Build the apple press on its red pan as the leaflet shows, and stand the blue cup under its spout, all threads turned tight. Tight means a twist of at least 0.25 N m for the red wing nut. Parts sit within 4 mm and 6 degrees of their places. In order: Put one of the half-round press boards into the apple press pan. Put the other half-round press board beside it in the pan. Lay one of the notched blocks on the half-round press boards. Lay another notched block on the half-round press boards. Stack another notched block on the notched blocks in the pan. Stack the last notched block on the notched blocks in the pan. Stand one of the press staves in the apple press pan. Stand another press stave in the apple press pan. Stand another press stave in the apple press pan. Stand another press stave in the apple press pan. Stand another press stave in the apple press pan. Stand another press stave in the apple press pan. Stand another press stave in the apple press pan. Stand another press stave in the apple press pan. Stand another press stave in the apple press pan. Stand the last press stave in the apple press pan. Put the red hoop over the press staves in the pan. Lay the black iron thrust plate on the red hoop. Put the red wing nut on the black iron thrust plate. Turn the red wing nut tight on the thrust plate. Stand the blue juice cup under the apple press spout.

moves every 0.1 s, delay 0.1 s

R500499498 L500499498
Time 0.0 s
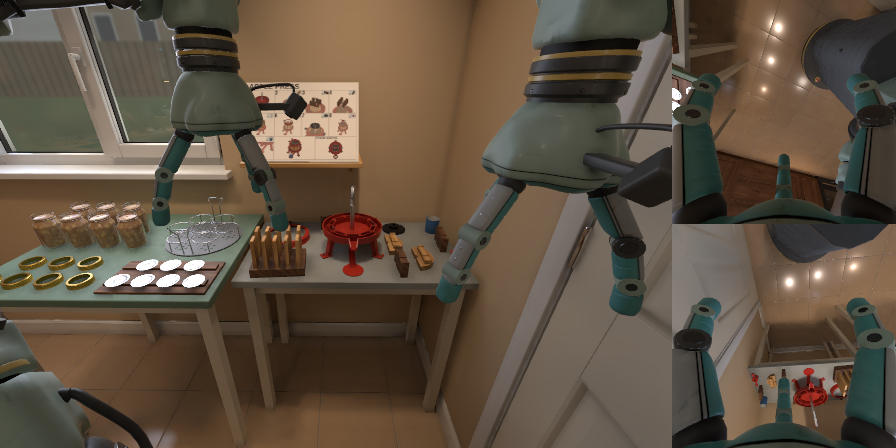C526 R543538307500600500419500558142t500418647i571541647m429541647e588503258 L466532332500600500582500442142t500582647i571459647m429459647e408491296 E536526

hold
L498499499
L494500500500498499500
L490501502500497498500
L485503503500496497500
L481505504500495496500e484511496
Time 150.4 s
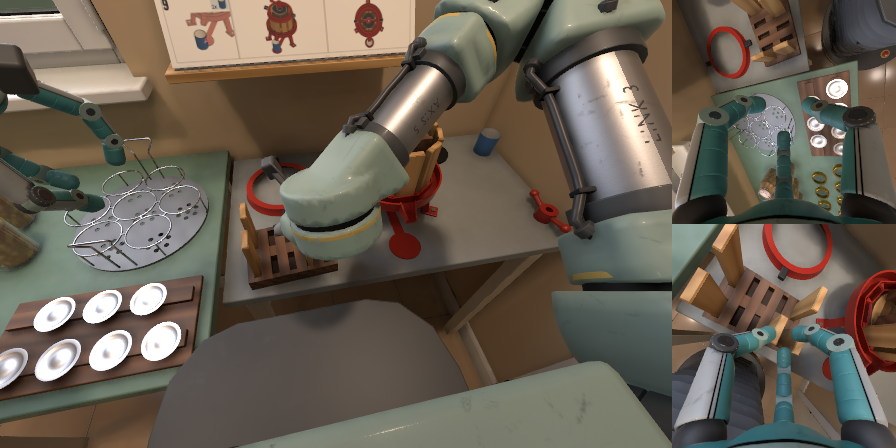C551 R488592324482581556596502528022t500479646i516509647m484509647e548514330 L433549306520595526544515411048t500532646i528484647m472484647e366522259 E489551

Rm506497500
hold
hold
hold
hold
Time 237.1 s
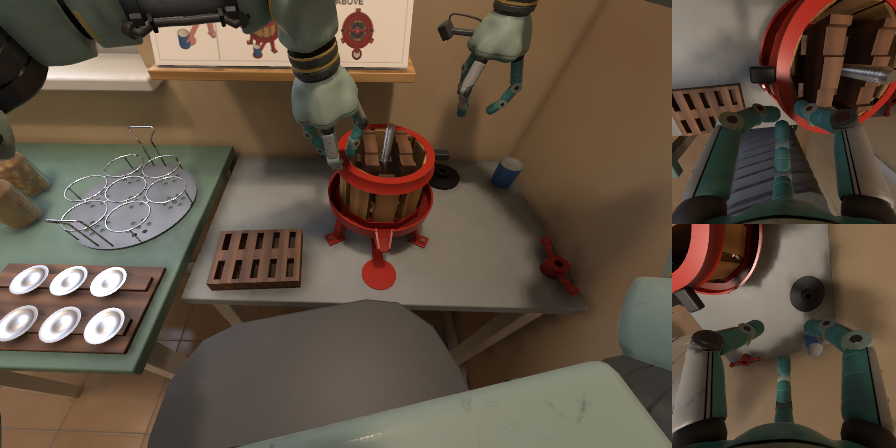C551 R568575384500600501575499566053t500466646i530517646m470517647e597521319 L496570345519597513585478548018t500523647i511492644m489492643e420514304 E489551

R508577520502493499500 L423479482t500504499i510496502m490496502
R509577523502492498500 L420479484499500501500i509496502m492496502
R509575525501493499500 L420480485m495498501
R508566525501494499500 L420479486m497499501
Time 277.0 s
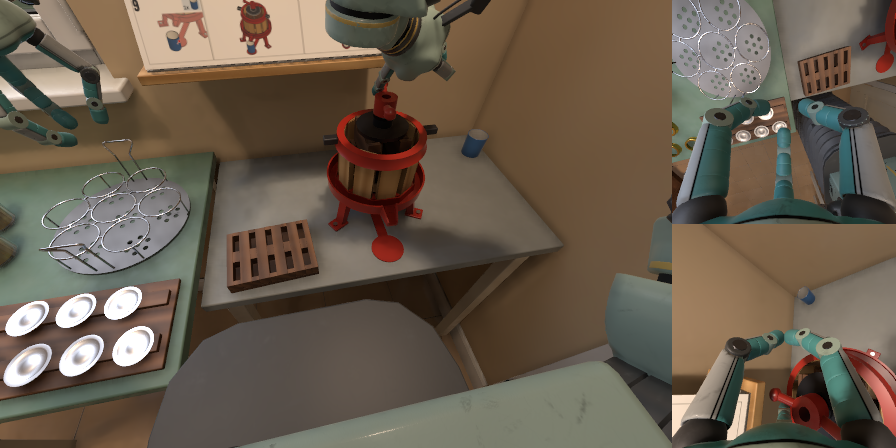C551 R546548377562548562480586453073t500492647i508504647m399558623e571494315 L414549332514599509586483549037t500527646i522487646m477487646e376509265 E489551

R534500477m502499502
R522500467m502501501
R509500461m503502501
R493500461m505502503
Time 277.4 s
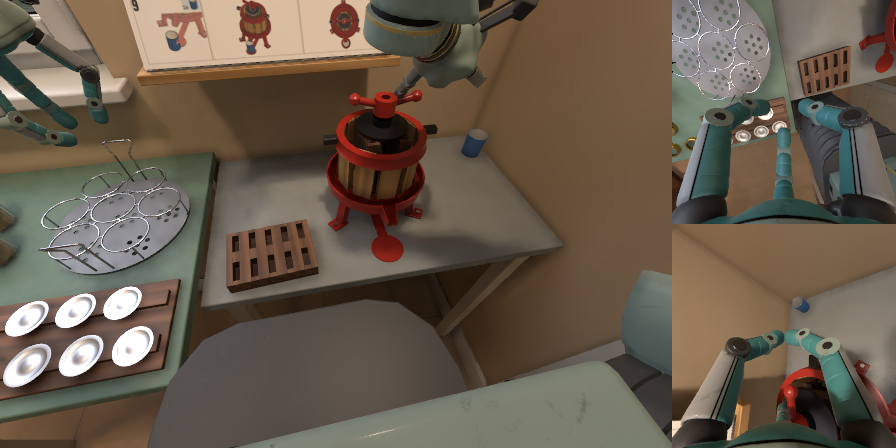C551 R554548369562548562480586453072t500492647i508504647m400556625e579493311 L414548332514599509586484549037t500527646i522487646m477487646e375509265 E489551

R480500466m506502503
R469500477m506503503
R463500490m503501501
R462500505m498501498
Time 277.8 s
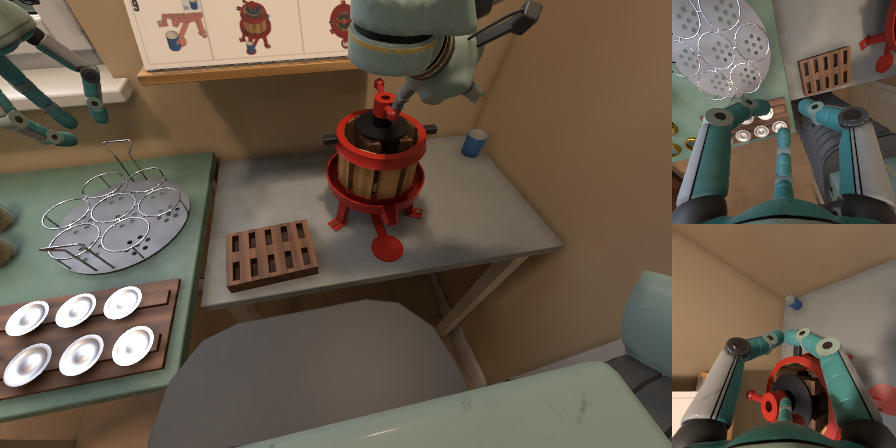C551 R546548360562548562480586453067t500492647i508504647m409557631e572490311 L414548332514599509586484549037t500527646i522487646m477487646e376509266 E489551

R466500518m493499495
R477500530m491497495
R489499537m491495496
R506499537m492495496
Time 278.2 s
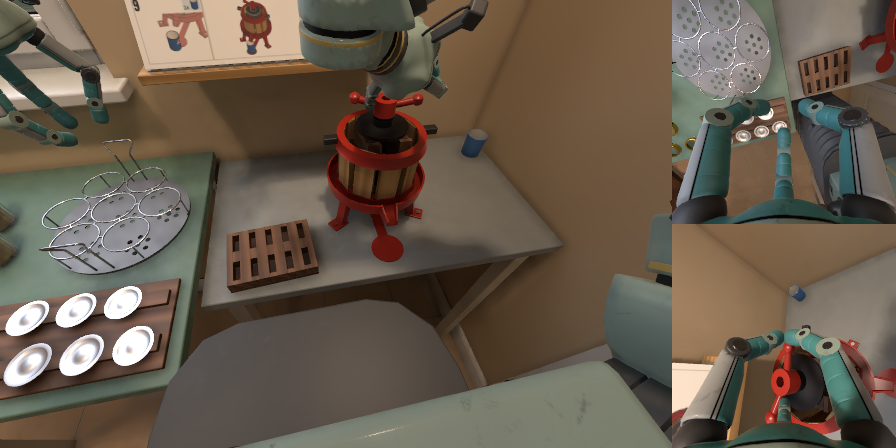C551 R536548368562548561480586452069t500492647i508504647m403554628e563492315 L414549332514599509586483549037t500527646i522487646m477487646e376509266 E489551

R520499533m494498496
R532500523m497502497
R539500512m501507498
R540500496m504507500
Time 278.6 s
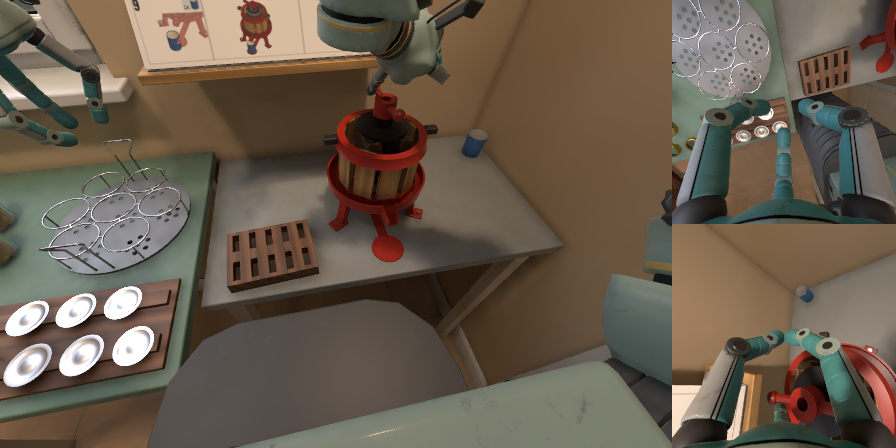C551 R544549377562549562480586452074t500492647i508504647m396555622e569495316 L414549332514599509586483549037t500527646i522487646m477487646e376509266 E489551

R537500483m507505503
R527500470m507505503
R516500462m507505503
R500500460m506502503
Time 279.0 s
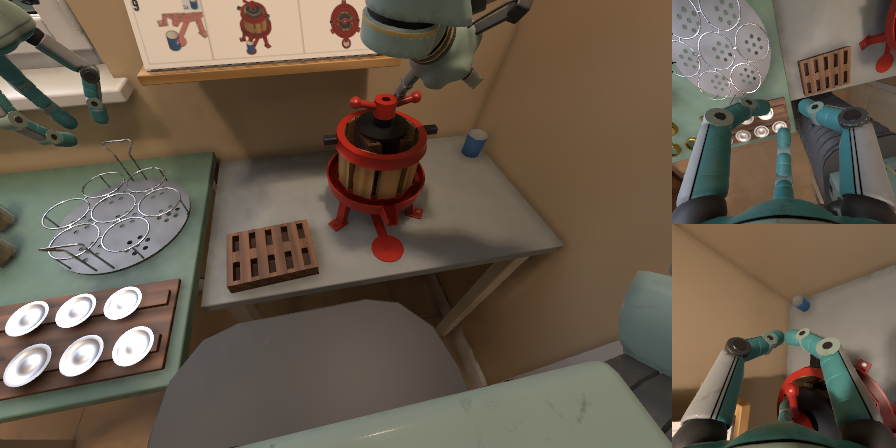C551 R554549370562549562479586453071t500492647i508504647m404560626e579493312 L414548332514599509586484549037t500527646i522487646m477487646e376509265 E489551

R486500463m503498503
R473500473m500494502
R464499484m495493499
R462500499m491495496
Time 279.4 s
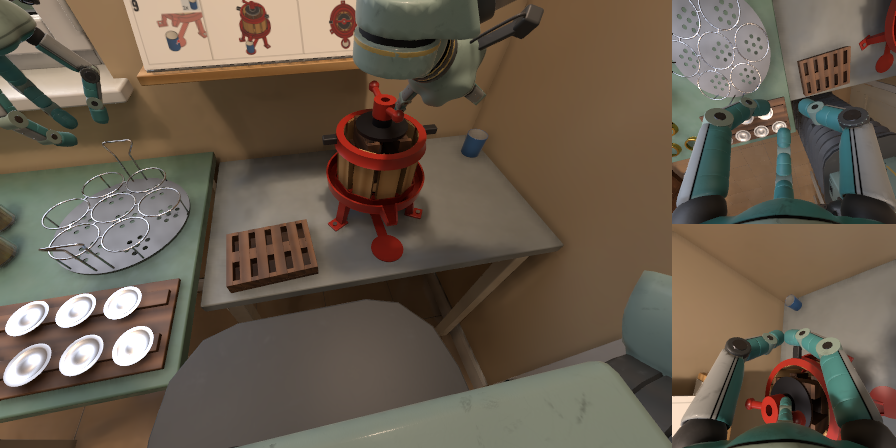C551 R547549360562548562480586453066t500492647i508504647m408554631e573490311 L414548332514599509586484549037t500527646i522487646m477487646e376509266 E489551

R463500512m491496496
R471502525m491499494
R480504533m494502494
R495505535m500506497
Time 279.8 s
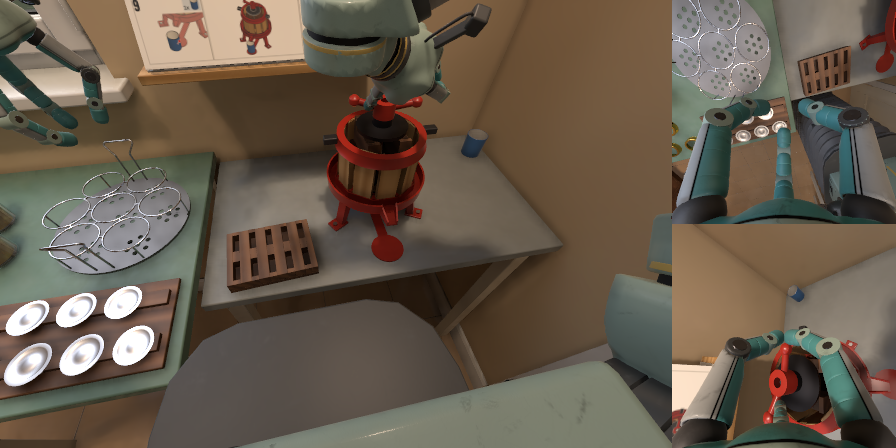C551 R536550368562549561480586452071t500492647i508504647m399552626e563492315 L414549332514599509586483549037t500527646i522487646m477487646e376509266 E489551

R506504533m501509496
R515502526i499500500m502508498
R519501519m502508497
R520500513m500504498
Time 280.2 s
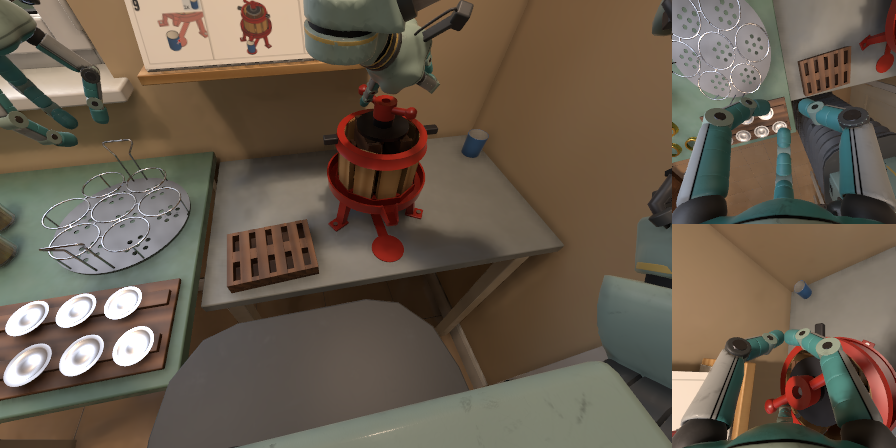C551 R539551377562549562480586452074t500492647i508505647m401563622e564495318 L414549332514599509586483549037t500527646i522487646m477487646e376509266 E489551

R519499509m499499500
R519500505m498493502
R519500503m499492504
R517500502m499491504
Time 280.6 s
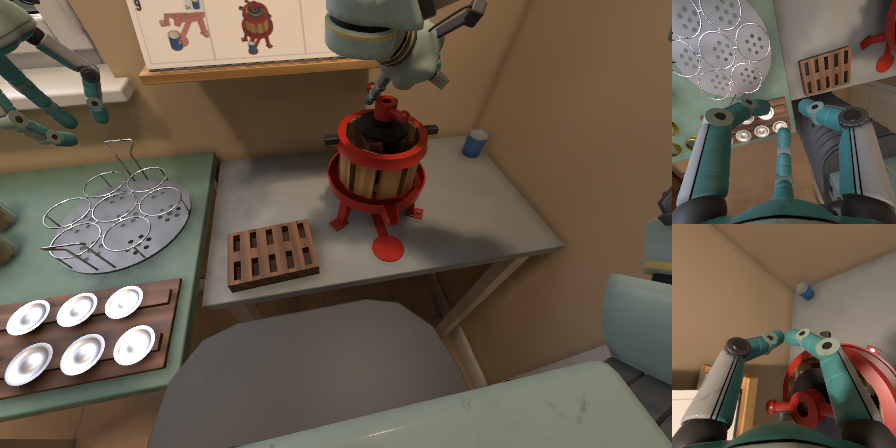C551 R543551378560550563481585451075t500492647i508505647m397562619e570496318 L414549332514599509586483549037t500527646i522487646m477487646e377509266 E489551

Rm499491504
Rm499491504
R512498501m500493504
Rm501495504
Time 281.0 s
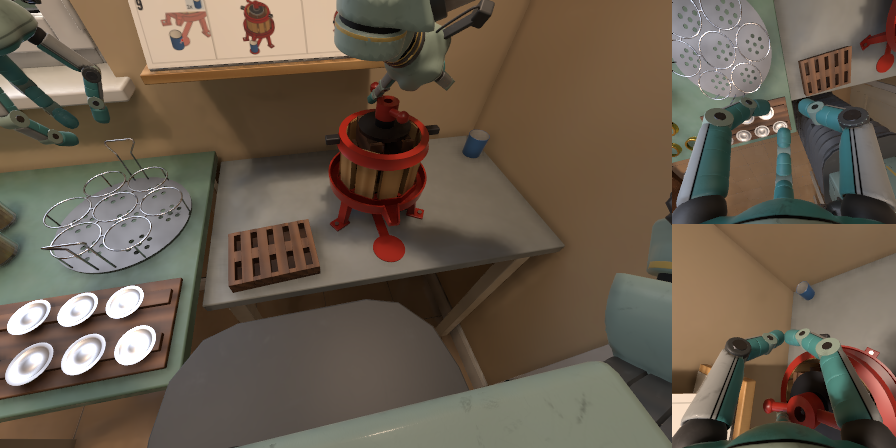C551 R544552378559550563482585450076t500492647i508505647m394558618e572497318 L414549332514599509586483549037t500527646i522487646m477487646e377509266 E489551

Rm503498504
R512498502m505501504
R513498503m506503504
R515498502m506504504
R516499501
